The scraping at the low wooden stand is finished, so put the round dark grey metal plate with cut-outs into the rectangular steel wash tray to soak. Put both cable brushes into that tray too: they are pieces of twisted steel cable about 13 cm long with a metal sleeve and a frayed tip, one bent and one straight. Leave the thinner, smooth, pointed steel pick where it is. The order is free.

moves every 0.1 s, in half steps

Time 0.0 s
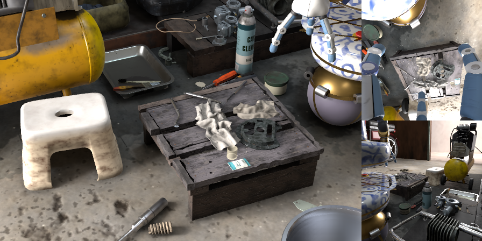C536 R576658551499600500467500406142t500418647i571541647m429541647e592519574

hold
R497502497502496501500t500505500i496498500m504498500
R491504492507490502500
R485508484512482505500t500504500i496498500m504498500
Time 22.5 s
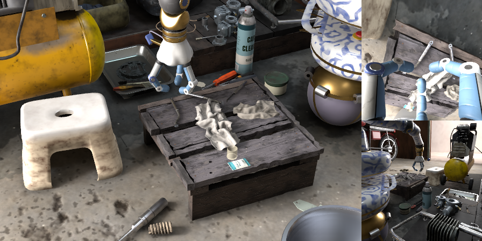C536 R495687546500600500596500528032t500476633i520512632m480512632e554596594

R506538498
R508550498
R506550498
R504542499
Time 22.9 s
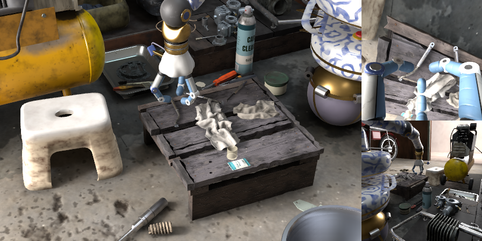C536 R496697546500600500596500528032t500476633i521512632m480512632e555603592

R502534499
R500526500
R500524500
R500514500
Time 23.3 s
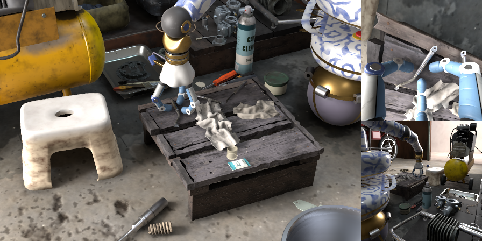C536 R496703545500600500596500528032t500476633i521512632m480512632e557608589

hold
hold
Rt500505500i496498500m504498500
R500504500
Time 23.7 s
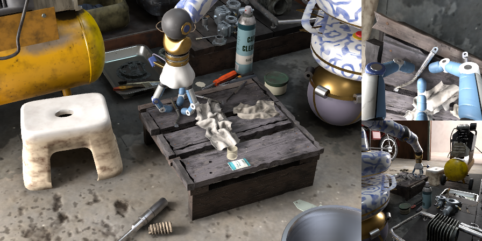C536 R496704545500600500596500528027t500478632i519511632m481511632e557609589

Rm504498500
Rt500503501i497498501m504498501
Rt500503501i497498501m503498501
Ri497498501m504498501
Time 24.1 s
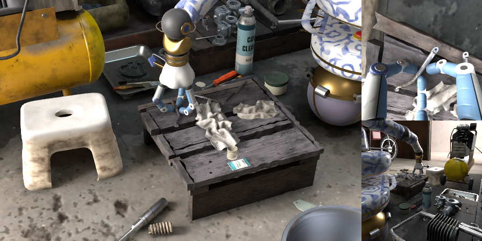C536 R496704545500600500596500528018t500483632i515509632m486509632e558609589

Rt500504500i496498500m504497500
Rt500504500i496498500m504497500
Rt500504500i496498500m504497500
Rt500499500i496498500m502499500
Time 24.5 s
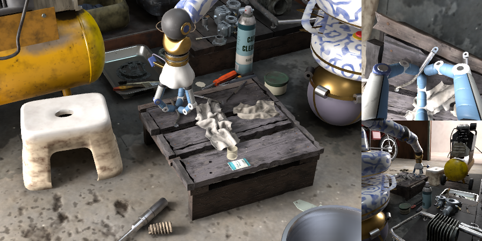C536 R496704545500600500596500528010t500486632i511507632m490506632e558609589

Ri496497500m499500500
Ri496497500
hold
R501502502i497497501
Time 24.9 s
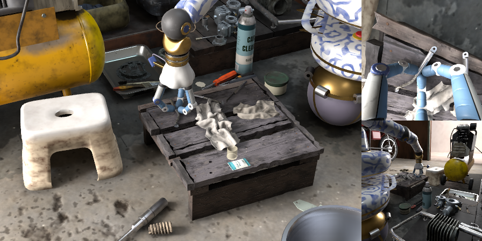C536 R496704545500600500596500528009t500484632i507505632m489506632e558609589

R500492500i497497501
R500482500i500499500
R500466500t500503499i498498497m503499498e489476520
R501456502t500504498i497498496m505497497
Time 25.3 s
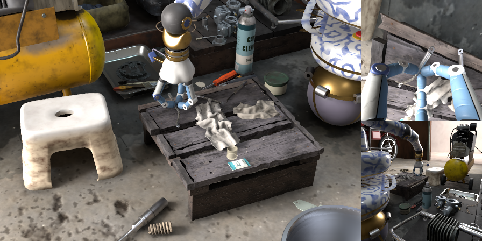C536 R496700545500600500596500528008t500484632i506504633m489506632e556606591

R500454500t500504498i496497496m506497497
R500462500t500505497i495495495m505497497
R500478500t500506497i494495495m505497497
R500492500
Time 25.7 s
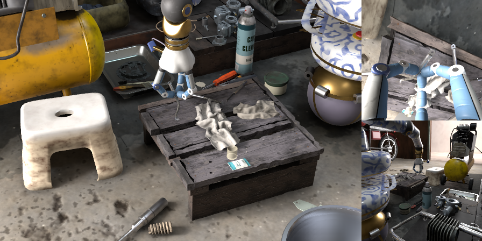C536 R496692546500600500596500528005t500485632i505505632m493505630e554600594

Ri495495496
hold
hold
hold
hold
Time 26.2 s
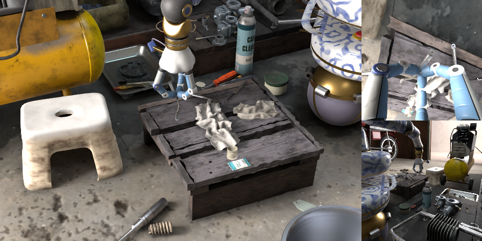C536 R497692545500600500596500528004t500485632i505505632m493505631e555600594

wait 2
R494490516501502504500
R488480537500506508500
R479476563498508513500
R472482583498510515500
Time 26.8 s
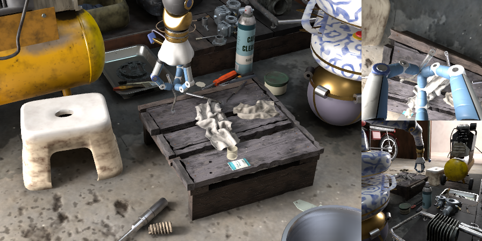C536 R494689553494600500597506525004t500485632i505505632m493505631e553593603

R468490595499512517500
R468498597499512517500e499472575
R466502598499512517500i496495497m505497496e504478570
R466502598499512519500e507480567
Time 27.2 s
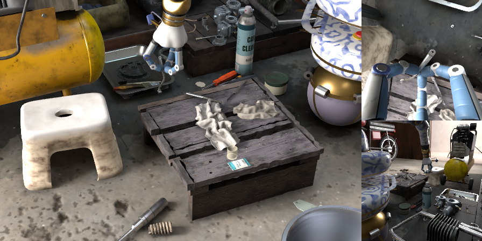C536 R487688571483599500597517517004t500486632i505505632m493505631e552586619

R466504598499512519500
R468508597499512519500
R468514597499512519500
R468520595499512519500
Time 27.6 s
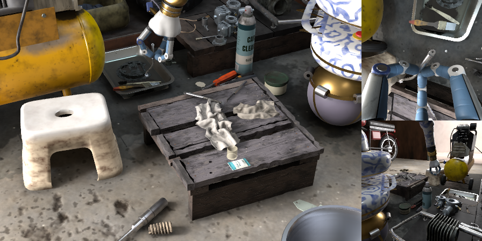C536 R479690595468595501594532507004t500486632i505505632m493505631e554584630

R468526595499512519500
R469532593499512519500
R470540590500512521500e506530527
R470546588500512521500
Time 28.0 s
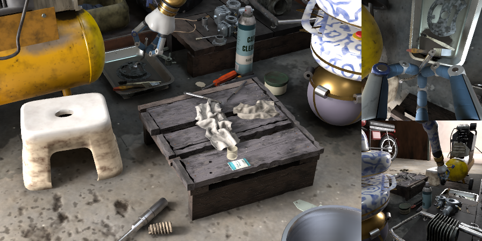C536 R471697615455589504589545499004t500486632i505505632m493505631e555588637

R471550584499512519500
R471554584499512519500
R472558581499512519500
R473558579501512518500
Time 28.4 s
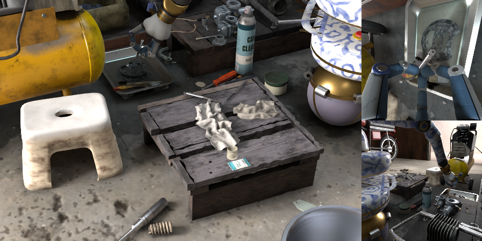C536 R465708633444582508582557491004t500486632i505505632m493505631e557600640

R476564566501510516500
R481570549500506513500
R488564529500504508500
R493552511
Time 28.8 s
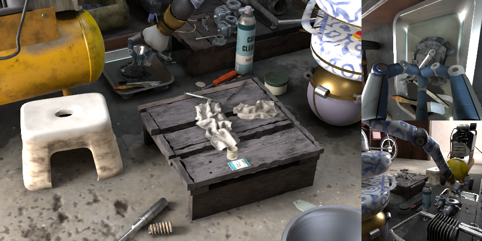C536 R461722644437577510576563487004t500486632i505505632m493505631e560618637

R494538502
R496528501
R499516502
hold
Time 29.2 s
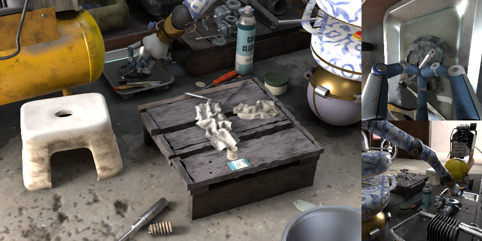C536 R461728644437577511576564487004t500486632i505504632m493505631e564629633

hold
Rt500506496i497495498m504497497
R499502498501500502500t500505497i498496498m503498498
R499500498t500502499i499499499m501499499
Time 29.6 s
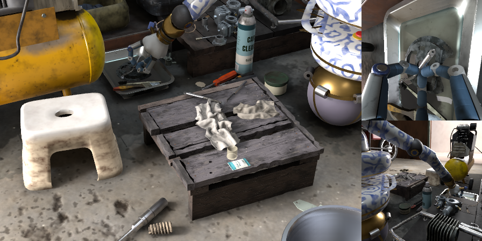C536 R460728644437577511576564487004t500485632i505504633m493505631e564630633

Rt500499500i501500500m499500500
R499498498t500498500i501501500m499501500
Rt500498500i502501500m498502500
R500496500t500497500i502502500m498502500
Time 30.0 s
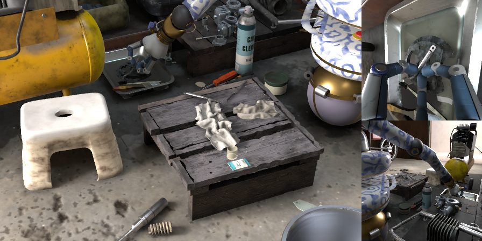C536 R460728644437576511575564487007t500484633i507505633m491506631e563629633

Rt500493500i510506500m493504501
Rt500494500i511506500m491504501
Rt500498500i509504500
Ri505502500m496502501
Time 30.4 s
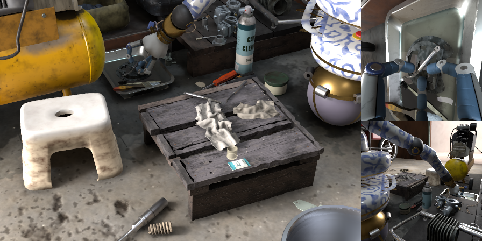C536 R460727644436576511575565487025t500478633i516510633m483510632e563628633

Ri503501500
R499496498t500499500i504502500m498501501
R499478498t500497500i505503500m496502501e481456499
R502456499499500498500i503502500m497502500e469422507
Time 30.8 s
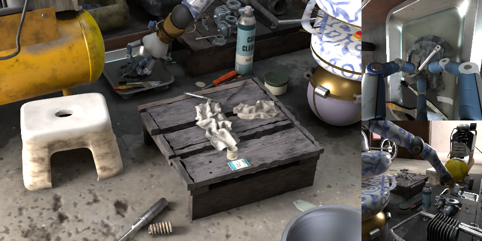C536 R460725644436576511575565487030t500477633i521512633m481511633e561624633

R510438493497506497500i500501500e473402529
R517426478495512497500i499500500
R520426461491522497500
R524442453487530491500
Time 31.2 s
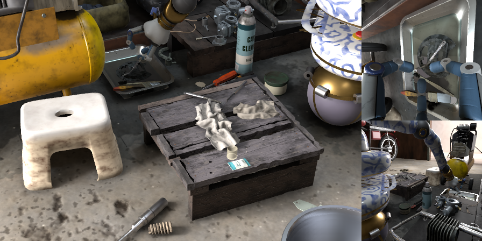C536 R463711640438578514574563478033t500476633i521513633m479512633e557604639

R529454450486534489500
R532458445485534492500
R531462443485534492500
R531462443485536490500
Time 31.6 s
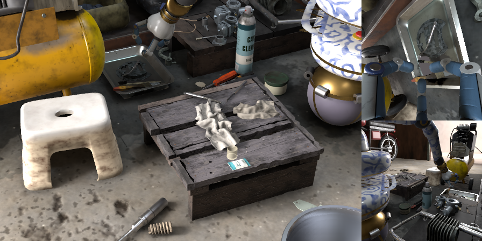C536 R469702629447582520569556454033t500476633i521512632m479512633e555592636

R532464440486536489500e498466486
R532466440486536489500
R532470440485536490500
R532472440485534492500
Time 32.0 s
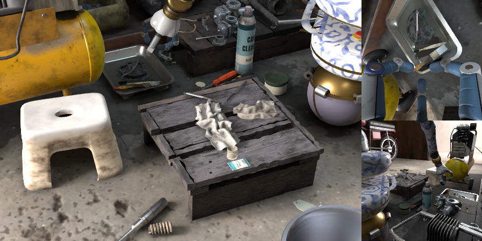C536 R476696617458588523557546432033t500476633i521512632m479512633e554585632

R532474440485534492500
R532476438485534490500
R532480440486534489500
R532482440487534491500
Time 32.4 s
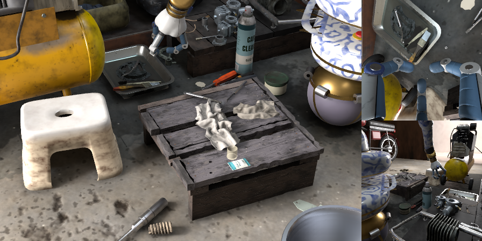C536 R484691605469592523540535415033t500476633i521512632m479512633e554581628

R534484440485534492500
R534486440485534492500e498498486
R532490438487534491500e497506484
R532492440487534491500
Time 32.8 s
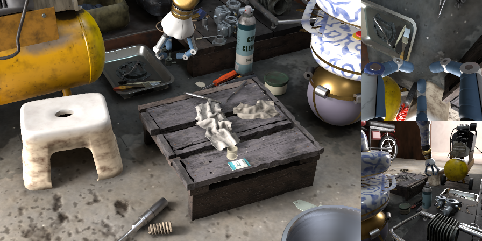C536 R491688591479596520519524405033t500476633i521512632m479512633e553580623

R534496440485534492500
R536496439485534492500
R536498439487534491500
R536498437487534491500
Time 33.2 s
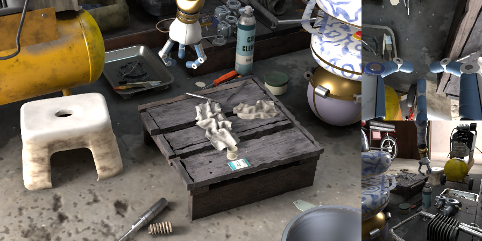C536 R500687578489598514495513401033t500476633i521512632m479512633e553581619

R536500439485534492500
R534500440485534492500
R533500442487530491500
R530498447488528493500e500506492
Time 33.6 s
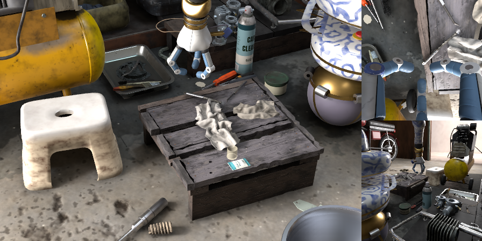C536 R507688565497600505471504404033t500476633i521512632m479512633e552581615

R524498460490522495500e499508498
R515500475493514496500
R509500487497508497500
hold
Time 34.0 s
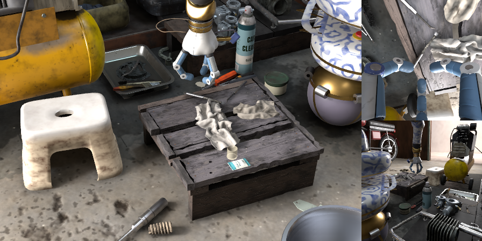C536 R511687558500600500459501409033t500476633i521512632m479512633e552582614

hold
hold
R497518503
R493538506498502501500
R492550507
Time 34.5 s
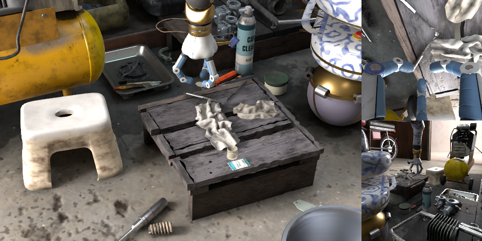C536 R511691559501600500459500409033t500476633i521512632m479512633e552585613

R492550507501502502500
R495542504
R497532503
R498528501
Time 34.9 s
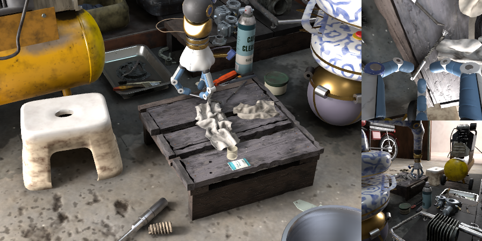C536 R509701560500600500458500409033t500476633i521512632m479512633e552592611

R500524500
R500514500
hold
hold
R500504500t500503500i498499500m502499500
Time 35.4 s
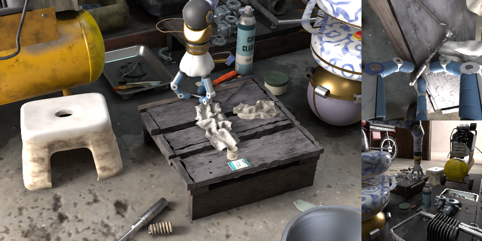C536 R509704560500600500458500409033t500476632i521512632m479512632e552594610

Rt500505500i496497500m504498500
hold
R501504502t500503501i496498501m503498501
Rt500503501i496498501m503498501
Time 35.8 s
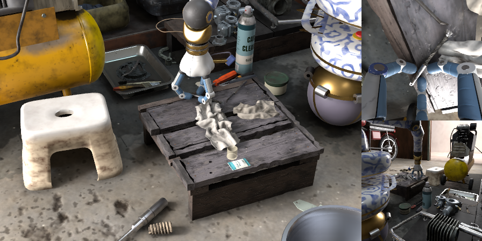C536 R509704560500600500458500409024t500481632i517510632m483510632e552594610

Ri496498501m503498501
Rt500503500i496498500m504498500
Rt500504500i496498500m504498500
Ri496498500m504498500
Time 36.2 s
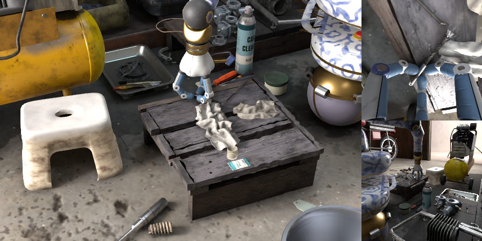C536 R509704560500600500458500409013t500485632i512507632m487508632e552594610

Rt500503501i496498501m504498501
Rt500498501i496497501m503498501
Ri496497500m504497500
Rt500498500i496497500m504497500
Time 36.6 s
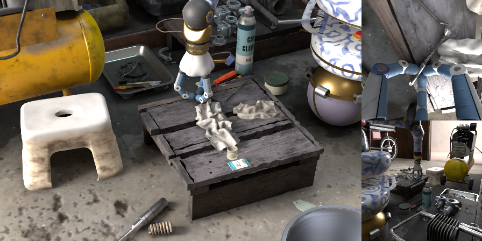C536 R509704560500600500458500409008t500484632i508505633m491506632e552594610

Ri496497500m504497500
R502496501i496497500m504497500
R501484502t500501500i499499500m500499500
R500468500t500504499i497498497m503498497
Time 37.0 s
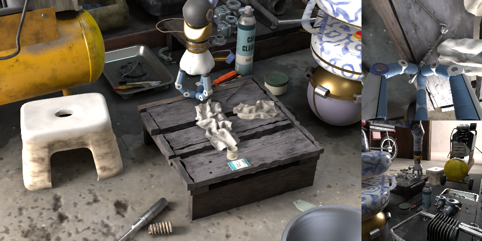C536 R509702560500600500458500409005t500484633i506503633m493504633e552593611

R500456500t500506497i494497495m506497495e501472516
R500454500
R500462500t500501501i498500500m502500500
R500478500t500503502i497501500m504500500
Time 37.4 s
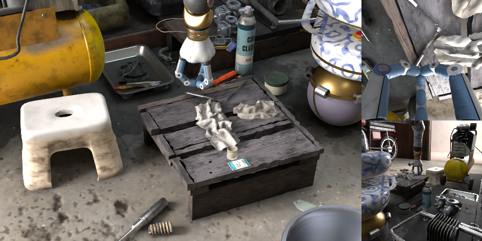C536 R509693560500600500458500409001t500488632i506502633m493503633e552587613

hold
Rt500505500
Rt500505500m503499499
Rt500499500i502502499m498502499
Rt500493499i507505498m493504498
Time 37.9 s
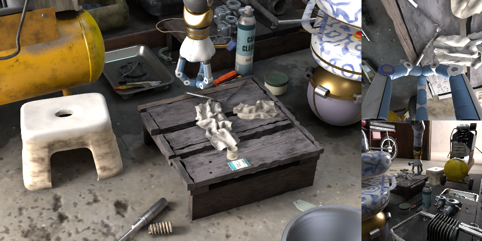C536 R509693560500600500458500409000t500492634i507504634m493504634e552586613

Rt500487499i512507498m488506498
Rt500486501i512507500m488507500
Rt500491500
hold
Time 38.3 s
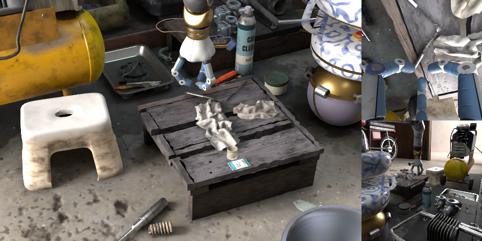C536 R509693560500600500458500409029t500477633i519511633m481511633e552587613

Ri502501500m498501500
hold
R500502500
R502518501500498500500
R507534502500494500500
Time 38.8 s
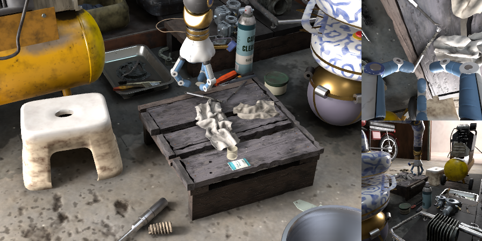C536 R510694560500600500458500409032t500476633i521512633m479512633e552587613

R507540502
R505536503500498500500
R502530501
R502526499
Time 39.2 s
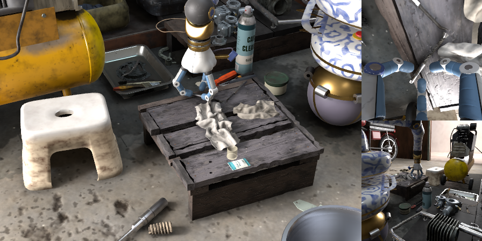C536 R511702560500600500461500408032t500476633i521512633m479512633e552592612

R500516500
hold
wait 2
R500506500t500506500i496498500m504498500
hold
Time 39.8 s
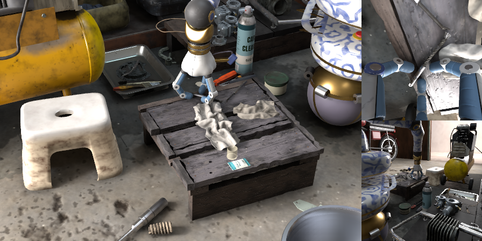C536 R510704560500600500461500408032t500476632i521512632m480512632e552594611

Ri496498500
Rt500503501i496498501m503498501
Rm503498501
Rt500502501i496498501m503498501
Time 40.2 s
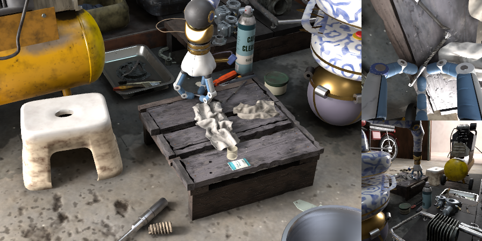C536 R510704560500600500461500408020t500482632i516509632m484509632e552594611

Rt500503500i496498500m504498500
Rt500504500i496498500m504498500
Ri496498500m504498500
Rt500498501i496498501m503498501
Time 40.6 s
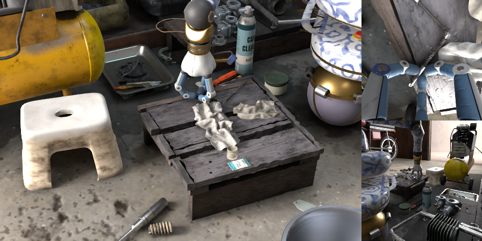C536 R510704560500600500461500408011t500486632i511507632m488507632e552594611

Ri496497501m503498501
Ri496497500m504498500
Ri496497500m504498500
R502504501i496497500m504497500
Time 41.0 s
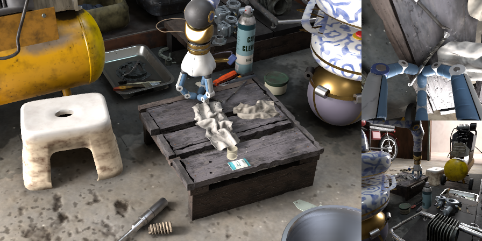C536 R510704560500600500461500408007t500484632i507505632m492505632e552594611

R502496501i496497500m504497500
R503484503i496497500m504497500
R501468502t500502499i498499498m502499498
R498456501t500505498i495498496m505498496
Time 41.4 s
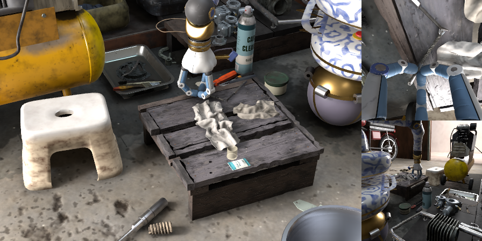C536 R511701560500600500461500408005t500483633i506503634m493503634e552591612

R500456500t500506497i493497494m507497494e501476516
R500462500t500506497i492496494m508496494e500482513
R500478500t500507496e502484506
Ri492495493m508495494
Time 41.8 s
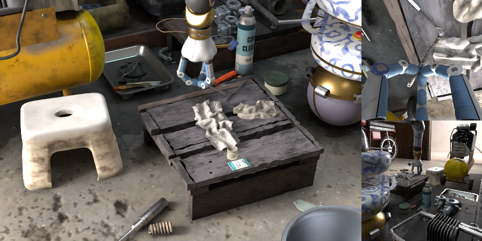C536 R511693560500600500461500408004t500484633i506504633m494504633e552586614

hold
hold
R494492508502492501500
R487486520503484503500
